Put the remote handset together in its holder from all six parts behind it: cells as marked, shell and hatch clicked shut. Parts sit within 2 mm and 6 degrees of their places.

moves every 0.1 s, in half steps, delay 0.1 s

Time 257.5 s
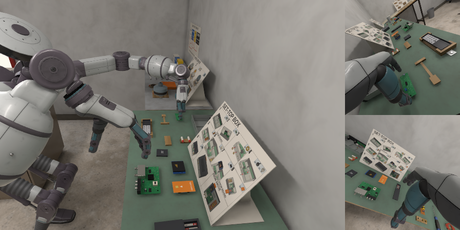C530 R468591360501600500600499502119t521486652i530630654m506630655e381613300 L518653528500600500489500599061t521497653i521386655m509446593e417596597

L500488500i500498500
hold
hold
L500504500
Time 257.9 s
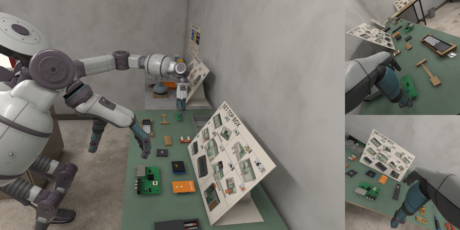C530 R468591360501600500600499502119t521486652i530630654m506630655e381613300 L518650528500600500488500599069t521503653i521382655m509446593e417595598

L498516501
L498530501
L498542501e498510501
L500542500e500512500
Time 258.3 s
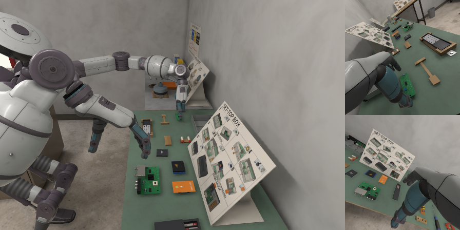C530 R468591360501600500600499502119t521486652i530630654m506630655e381613300 L518654528500600500488500599069t521503653i521382655m509446593e417597598

L500534500e500512500
L500526500
L500512500
hold
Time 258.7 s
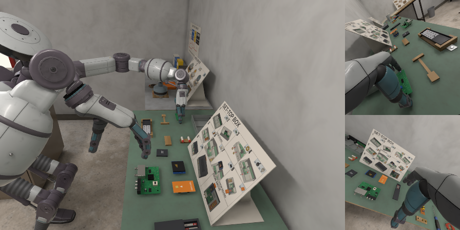C530 R468591360501600500600499502119t521486652i530630654m506630655e381613300 L518660528500600500488500599069t521503653i521382655m509446593e417599598

L500502500
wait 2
L502500499t500497500i500503500
L503498500t500495500i500505500
Lt500495500i500505500
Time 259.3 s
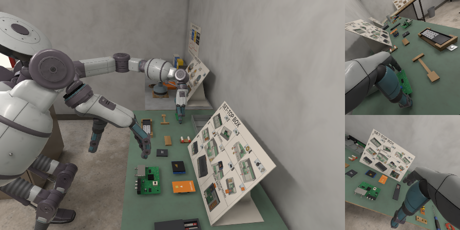C530 R468591360501600500600499502119t521486652i530630654m506630655e381613300 L518660528500600500488500599066t521501653i521383655m509446593e417599598

Lt500495500i500505500
Lt500495500i500505500
Lt500496500i500505500
Lt500496500i500506500
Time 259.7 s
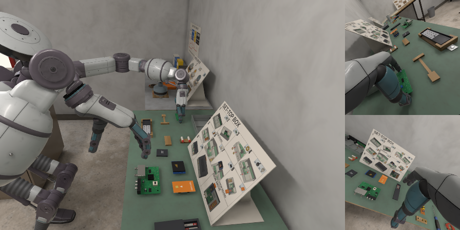C530 R468591360501600500600499502119t521486652i530630654m506630655e381613300 L518660528500600500488500599057t521495653i521389654m509446593e417599597

Lt500498500i500503500m500500499
Lm500500497
Lm500500496
L500500500
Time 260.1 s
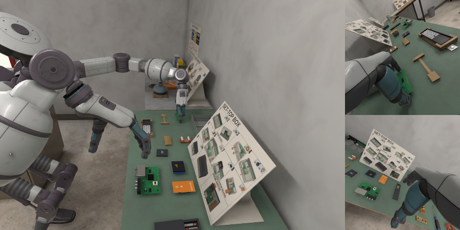C530 R468591360501600500600499502119t521486652i530630654m506630655e381613300 L518660528500600500488500599056t521494653i521390654m509445592e417599597

hold
L500496500
L500492500
L500486500
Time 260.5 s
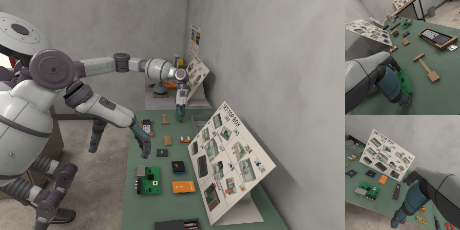C530 R468591360501600500600499502119t521486652i530630654m506630655e381613300 L518660528500600500488500599056t521494653i521390654m509446589e417599597

L500482500
L500480500
L500482500
L500488500
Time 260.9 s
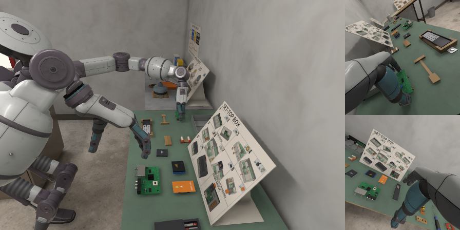C530 R468591360501600500600499502119t521486652i530630654m506630655e381613300 L518656528500600500488500599056t521494653i521390654m509446589e417598598

hold
hold
hold
L494478495
L484458487e493476507
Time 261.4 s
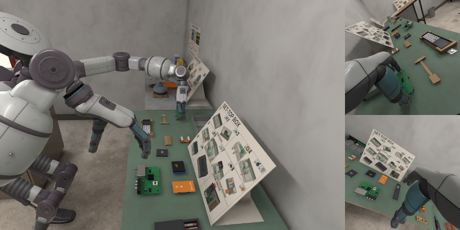C530 R468591360501600500600499502119t521486652i530630654m506630655e381613300 L518655528500600500488500599056t521494653i521390654m509446589e417597598

L460444464e484470516
L433450442e477474523
L414464426497500500500e469478529
L407480419e470482526
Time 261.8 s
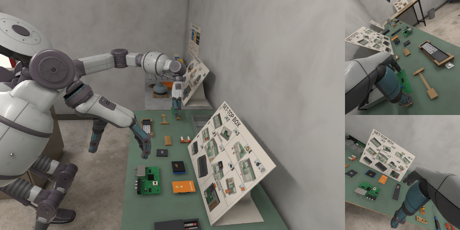C530 R468591360501600500600499502119t521486652i530630654m506630655e381614300 L509645519500600500488500599056t521495653i521390654m509446589e414593600

Re497496500 L403492417e474490523
L401502415497500502500e479498519
L404512418497498502500e483502517
L410512421496498501500e490494507
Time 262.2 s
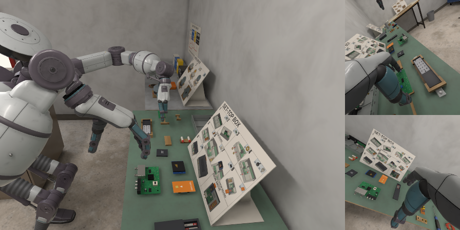C530 R468591360501600500600499502119t521486652i530630654m506630655e381614300 L490644502500600499487501599056t521494653i521390654m509446589e409590605

L419520430e495496503
L433526442e500502500
L452534460e501514502
L476530476e503508498
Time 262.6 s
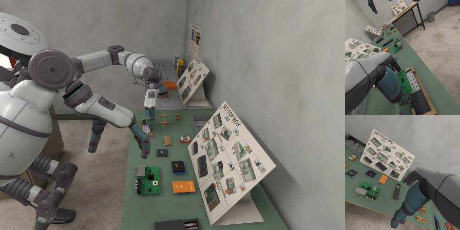C530 R468591360501600500600499502119t521486652i530630654m506630655e381613300 L474648489501600498487502599056t521494653i521390654m509446589e407589606

L489522488
hold
L497500500
hold
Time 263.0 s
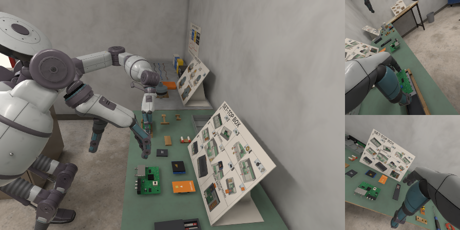C530 R468591360501600500600499502119t521486652i530630654m506630655e381613300 L472651486500600498487502599056t521494653i521390654m509446589e408590606

L500500500498500501500
hold
hold
L501512502
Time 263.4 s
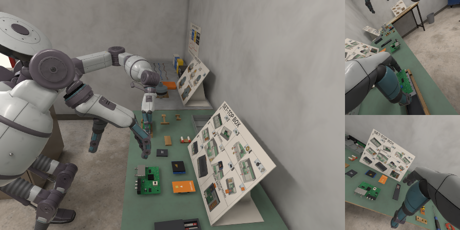C530 R468591360501600500600499502119t521486652i530630654m506630655e381613300 L472651486500600497487503599056t521494653i521390654m509446589e408590606

L501522502502502499500
L501520502
L500508500
hold
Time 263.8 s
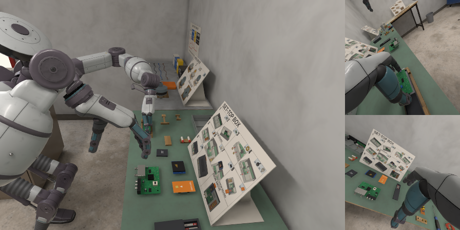C530 R468591360501600500600499502119t521486652i530630654m506630655e381613300 L472654486500600498487502599056t521494653i521390654m509446589e408592606

hold
L499500498499498498500
L499500498
hold
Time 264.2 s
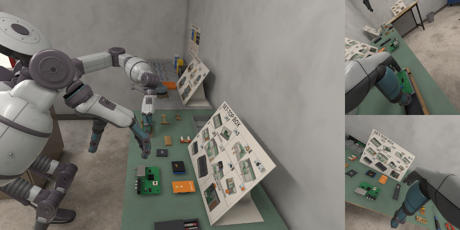C530 R468591360501600500600499502119t521486652i530630654m506630655e381613300 L472654486501600497487503599056t521494653i521390654m509446589e408592606

hold
Li501501500m500500499
Lt500499500i500501500
Lt500501500i500499500m500500501
Lm500500501
Lt500501500i500499500
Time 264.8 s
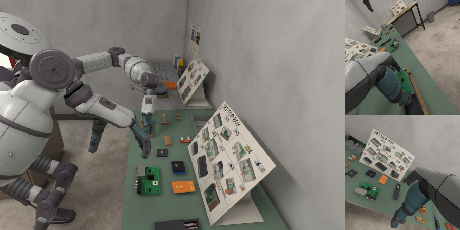C530 R468591360501600500600499502119t521486652i530630654m506630655e381613300 L472654486501600497487503599057t521495653i521390654m509446589e408592606

Lt500502500i500499500
Lt500504500i500497500
Li500496500m500500501
Lt500502500m500500502
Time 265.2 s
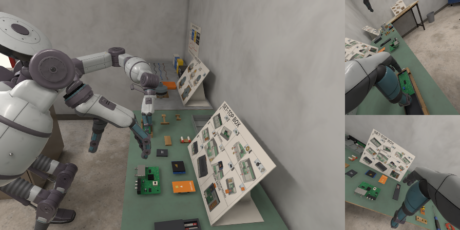C530 R468591360501600500600499502119t521486652i530630654m506630655e381613300 L472654486501600497487503599060t521497653i521388654m509446589e408592606

Lm500500503
L500498500
L500486500
L500470500t500501500i500499500
L499462498t500503500i500497500
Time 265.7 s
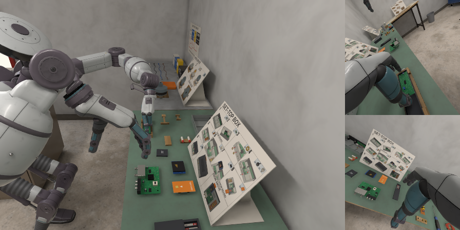C530 R468591360501600500600499502119t521486652i530630654m506630655e381613300 L472653486501600497487503599064t521499653i521385654m509446592e407592606

L499466498498500501500e499480498
L500480500e497488502
L501490502
hold
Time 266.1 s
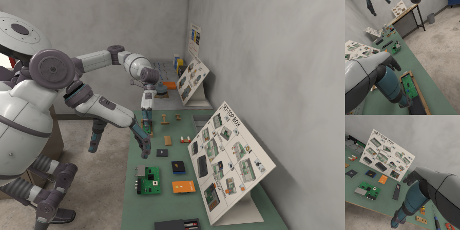C530 R468591360501600500600499502119t521486652i530630654m506630655e381613300 L472647486501600496487504599068t521502653i521382654m509446592e407589606

L500500500
hold
hold
hold
hold
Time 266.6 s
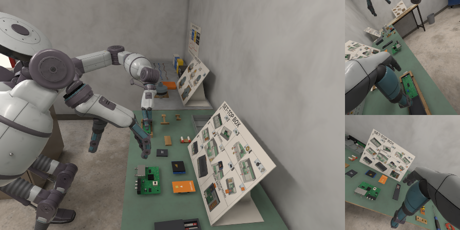C530 R468591360501600500600499502119t521486652i530630654m506630655e381613300 L472647486501600496487504599068t521502653i521382654m509446592e407589606

Ri502500500m501500500
Ri503500500m502500500
Ri503500500m503500500
hold
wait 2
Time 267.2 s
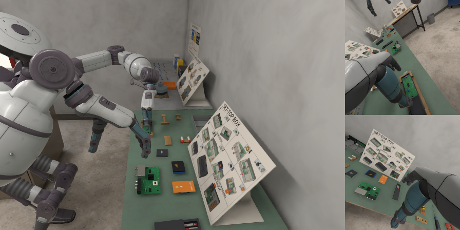C530 R468591360501600500600499502119t521486652i533629654m509630655e381613300 L472647486501600496487504599068t521502653i521382654m509446592e407589606

hold
R517516496500506500500t500501500i500496501m500498500e492494496 L500474503500498500500
R535536490500514500500t500505501i500492501m500495500e488490494 L498444511500492500500
R556558483500534500500t500508501i500490500m500492500e504502502 L495416535500480500500
R571570479500552500500t500509501i500490500m500490500 L491408560500466500500
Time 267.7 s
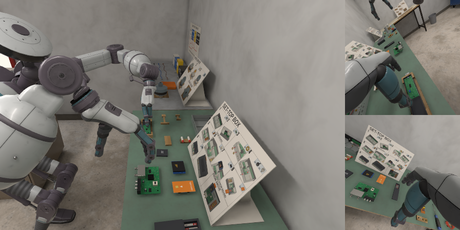C530 R472596359500600500600500495114t522490653i533622655m509627654e380612300 L472640488501600497483504598068t521502653i521382654m509446592e406587607

R579578481499568498500t500510500i500491500m500490500 L487414590501452502500
R579578484499576498500t500510500i500490500m500489500e553508527 L485436611501444502500e397478565
R576576483497580500500t500511500i500490500m500489500e552484525 L484454624501438502500e384494564
R571574482497580500500t500511500i500490500m500489500e554468525 L480466629501434502500e383504560
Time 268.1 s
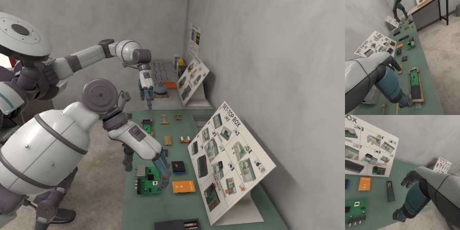C530 R488611355500600501586501450088t522503653i533609655m509613654e388616304 L469624506501600497451503587068t521502653i521382654m509446592e389581617

R568578482496580498500t500511500i500495500m500490500e561470531 L479474630501434502500e391522554
R568582482496580498500t500509500i500495500m500495500e565474537 L480476629501434502500e399534544
R566590483497576500500t500503500i500496500m500495500e566472542 L483478629504438502500
R562596484497568500500t500503500m500496500e559464539 L484480626504442502500
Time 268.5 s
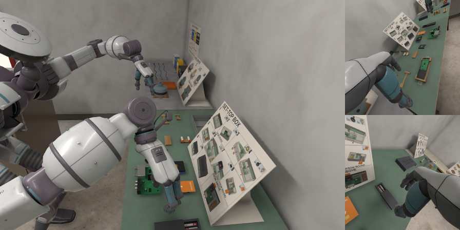C530 R500625352500600501553501415067t522515653i533602655m509602655e399610310 L465619529501600498420502560068t521502653i521382654m509446592e366585628

R548590486497552500500t500503500m500498500e547466533 L484478614504454502500e434530521
R535578488497534500500t500513499i500494500m500494499e534474525 L484482596503466500500
R524558493t500501500i500499500m500499500e515480511 L489488571503478500500
R515542497499504498500 L493490549503486500500
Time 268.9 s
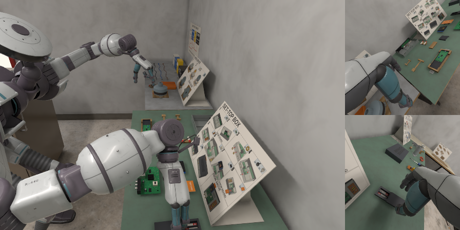C530 R511645349499600500516501401053t522523653i533596655m509597654e409604317 L461615554501600499404501528068t521502653i521382654m509446592e351591633

R505522497 L496494525
L500498510
hold
Rt500499500
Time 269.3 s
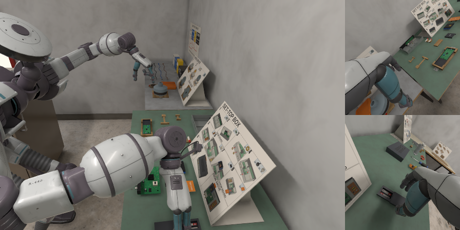C530 R512649348500600500516500401059t522519653i533598655m509598654e410604318 L460614559500600499403500524068t521502653i521382654m509446592e347592633

hold
R502508499
R505522497500502500500
R507538495
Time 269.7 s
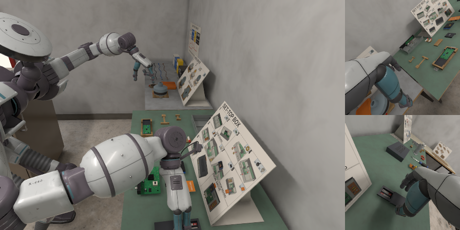C530 R513650348500600500516500401060t521518653i533598655m509598654e410604318 L460614559500600500403500524068t521502653i521382654m509446592e348592633

R506544498500502500500
R503540500
R500528500
R500518500
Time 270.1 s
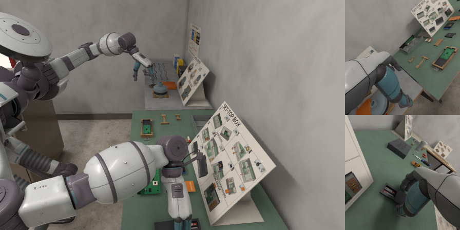C530 R514658348500600500514500401060t521518653i533598655m509598654e410607318 L460614559500600500403500524068t521502653i521382654m509446592e348592633

R500508500
hold
R500506500i501501500
hold
Rt500502500i501498500m500498500
R501502502t500505500i500495500m500495500
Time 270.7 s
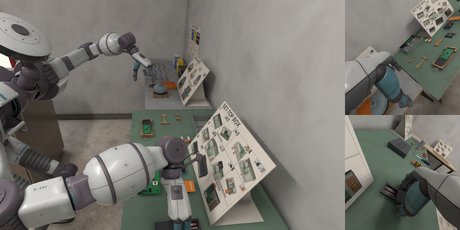C530 R513659348500600500514500401060t521518653i534598655m509598654e410607318 L460614559500600500403500524068t521502653i521382654m509446592e348592633

R500498503
R500496503t500505500i500495500m500495500
Rt500504500i500495500m500495500
R500498500t500504500i500495500m500495500
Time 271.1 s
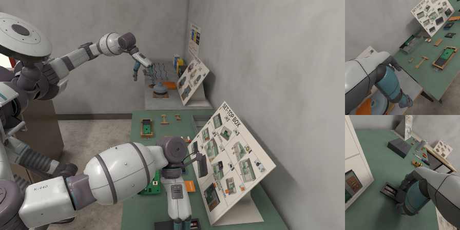C530 R513658348500600500514500401049t522523653i534592655m509592654e410607318 L460614559500600500403500524068t521502653i521382654m509446592e348592633

Rt500504500i500495500m500495500
Rt500499500i500495500m500495500
Rt500502500i500499500m500499500
Rt500507499i499499499m500499499
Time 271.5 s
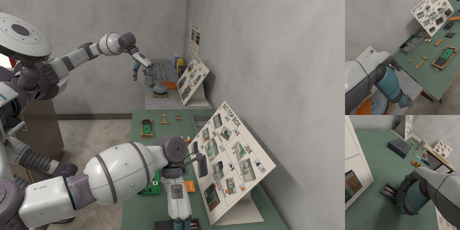C530 R513658348500600500514500401044t521523653i534587655m509587655e410607318 L460614559500600500403500524068t521502653i521382654m509446592e348592633

Rt501511498i499498499m500499498
Rt501509499m500497499
Rt500508499i500495499m500495499
R500496500
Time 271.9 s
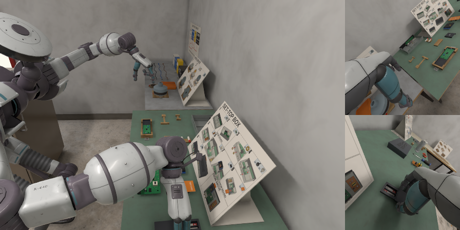C530 R513658348500600500514500401042t522526653i533588654m509588654e410607318 L460614559500600500403500524068t521502653i521382654m509446592e348592633

R500492500
R500486500
R500482500
R500480500
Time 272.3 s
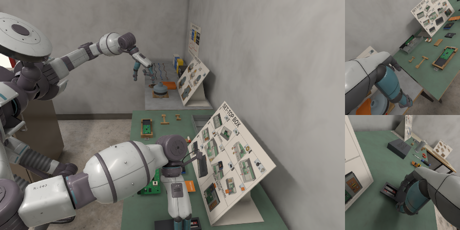C530 R513657348500600500514500401042t521526653i534588654m509588654e410607318 L460614559500600500403500524068t521502653i521382654m509446592e348592633

R500480500
hold
hold
hold
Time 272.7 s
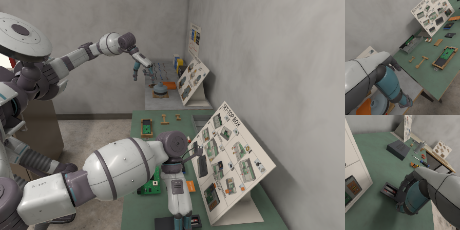C530 R513653348500600500514500401042t521526653i534588654m509588654e410605318 L460614559500600500403500524068t521502653i521382654m509446592e348592633

R501476504e504476502
R498450514e504452502
R490426541499496498500e506426505
R479426571500490500500e507416510
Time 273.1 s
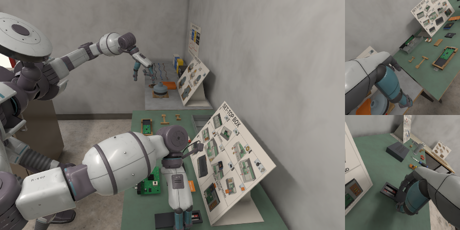C530 R513647350500600500514500401042t521526653i534588654m509588654e411601319 L460614559500600500403500524068t521502653i521382654m509446592e348592633

R474440599500480500500e509406516
R468464615498474501500e509416520 Le500500500
R466484622500468503500e512444521
R465492625501464502500
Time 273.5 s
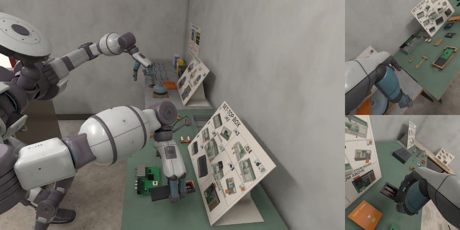C530 R507637370501600499529499404042t521526653i534588654m509588654e412584321 L460614559500600500403500524068t521502653i521382654m509446592e348592633

R464500626501462502500
R465500627501458502500
R466500629501456502500
R467500628501454502500e529486534
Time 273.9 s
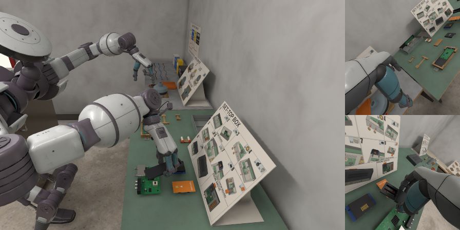C530 R500636395501600499554498416042t521526653i534588654m509588654e416580326 L460614559500600500403500524068t521502653i521382654m509446592e348592633

R465502627501452502500
R465500627501452502500
R465500627501450502500
R466500626501450502500
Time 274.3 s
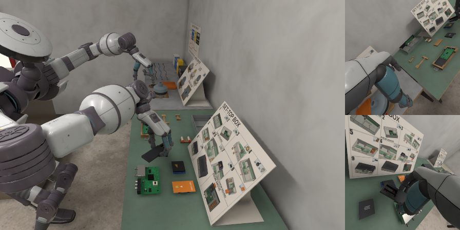C530 R492636421501600498578498438042t521526653i534588654m509588654e422578333 L460614559500600500403500524068t521502653i521382654m509446592e348592633

R466500626500452500500t501509499e535492546
R465500627500452500500e537488557
R466500629501454502500e539492558
R466500629501456502500e539496558
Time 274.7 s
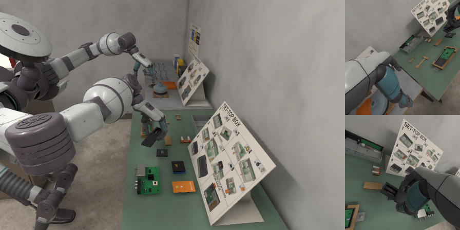C530 R484636446501600497595498468042t522526653i534588654m509588654e430576344 L460614559500600500403500524068t521502653i521382654m509446592e348592633

R467502628501458502500e539494566
R466506626501460502500e542508573
R468514625501464502500e544528577
R469528619503468500500e541534576 L500500500
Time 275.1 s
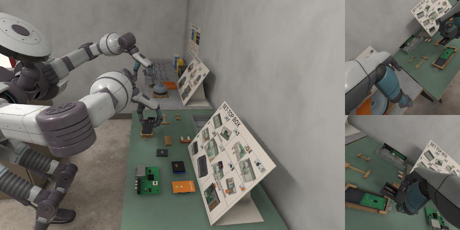C530 R477637472501600496600499496042t522526653i534588654m509588654e438575358 L460614559500600500403500524068t521502653i521382654m509446592e348592633

R472544600503474500500e533530565
R480550575503480500500
R486550546
R494540526502496499500
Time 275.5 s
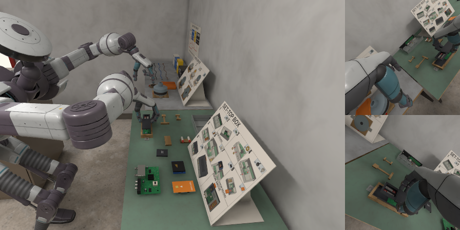C530 R472644489501600496599499511042t522526653i534588654m509588654e445581372 L460614559500600500403500524068t521502653i521382654m509446592e348592633

R498524511
R500510503
hold
hold
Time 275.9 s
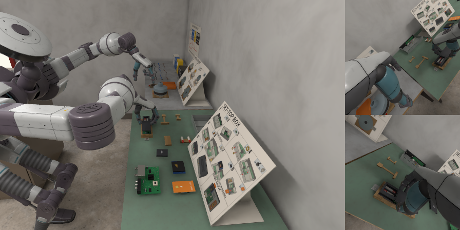C530 R471650492502600497599499513042t522526653i534588654m509588654e446584376 L460614559500600500403500524068t521502653i521382654m509446592e348592633

hold
R503510500503498493500
R504518499502498486500
R503520498
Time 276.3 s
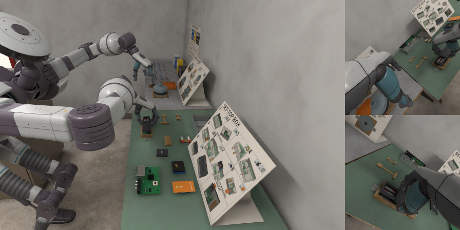C530 R472651493504600498599496514042t522526653i534588654m509588654e446584375 L460614559500600500403500524068t521502653i521382654m509446592e348592633

R502512499501500494500
R498506501
R496502501
R496502501
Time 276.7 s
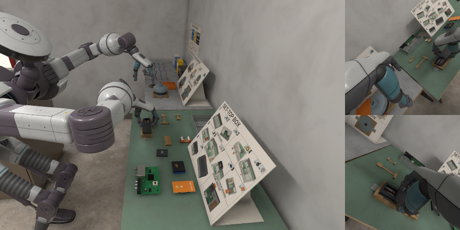C530 R472653492508600499599492514042t522526653i534588654m509588654e446586375 L460614559500600500403500524068t521502653i521382654m509446592e348592633

R496502501
R498502501499500506500
R501502502500500510500
R506504501500500510500
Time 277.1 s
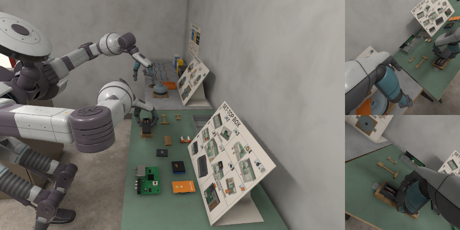C530 R471653492506600498599494514042t522526653i534588654m509588654e446586375 L460614559500600500403500524068t521502653i521382654m509446592e348592633

R506506501500500507500
hold
R501504502500500503500
hold
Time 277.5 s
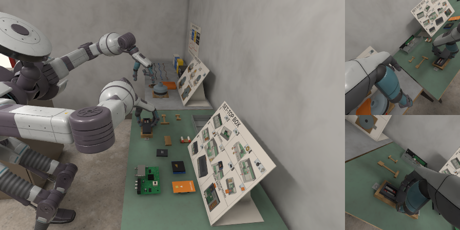C530 R472653493502600498599499514042t522526653i534588654m509588654e446587375 L460614559500600500403500524068t521502653i521382654m509446592e348592633

hold
R502508499t502512498i499495500m500494499
R502514499t503524494i499489498m499489497
R500520500t504537489i498483496m499483494
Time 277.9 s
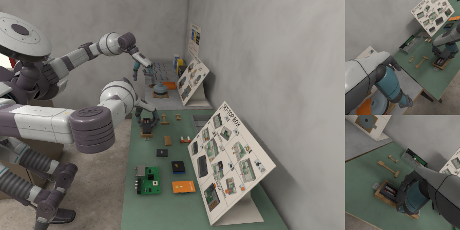C530 R472654493501600498599499514042t522526653i534588654m509587654e446587375 L460614559500600500403500524068t521502653i521382654m509446592e348592633

R500524500t504539488i498482496m499482494
R502530499
R502534499t503537488i498481495
hold
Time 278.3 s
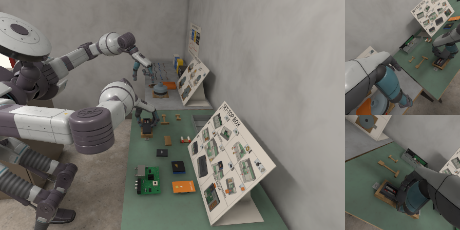C530 R472654493502600498599499514040t522527653i533587654m509586654e446587375 L459614559500600500403500524068t521502653i521382654m509446592e348592633

Ri498482495
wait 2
R502516499
R502504499
R502496499
